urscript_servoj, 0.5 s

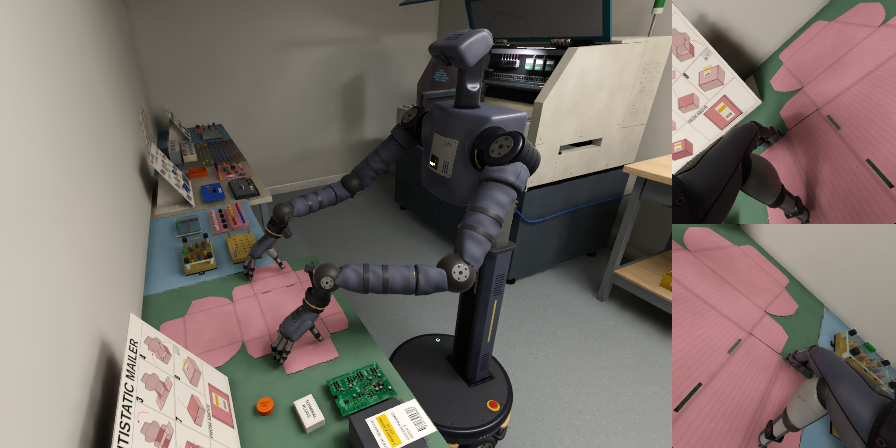R joints 43 17 -38 60 24 -60 22, 682 -185 879, -8 0 -100, 100 5 -8, 96, tips 15 -12 123, 21 106 124, 4 108 125, -13 107 122, -28 104 102. L joints 40 19 -36 67 21 -64 28, 664 207 879, -8 -1 -100, -100 -5 8, 96, tips 15 12 123, 21 -106 124, 4 -108 125, -13 -107 122, -28 -104 102. Torso joints 813. Base. Camera 790 947 1613, -28 -85 -45, -94 34 -5
servoj([0.7575, 0.2898, -0.6589, 1.0538, 0.4243, -1.0546, 0.3844]) # right
rq_move(0) # right
set_thumb([0.015, -0.012, 0.123]) # right
set_index([0.021, 0.106, 0.124]) # right
set_middle([0.004, 0.108, 0.125]) # right
set_ring([-0.013, 0.107, 0.122]) # right
set_little([-0.028, 0.104, 0.102]) # right
servoj([0.6915, 0.3400, -0.6236, 1.1683, 0.3701, -1.1157, 0.4862]) # left
rq_move(0) # left
set_thumb([0.015, 0.012, 0.123]) # left
set_index([0.021, -0.106, 0.124]) # left
set_middle([0.004, -0.108, 0.125]) # left
set_ring([-0.013, -0.107, 0.122]) # left
set_little([-0.028, -0.104, 0.102]) # left
set_torso([0.813])
set_base([0.000, 0.000, 0.0000])

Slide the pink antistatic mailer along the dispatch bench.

servoj([0.5461, 0.4200, -0.6402, 1.4541, 0.3770, -1.1919, 0.5115]) # right
set_middle([0.004, 0.104, 0.126]) # right
servoj([0.4861, 0.4588, -0.5993, 1.5323, 0.3357, -1.2389, 0.5938]) # left
set_middle([0.004, -0.104, 0.126]) # left
set_base([0.000, 0.000, 0.0003])
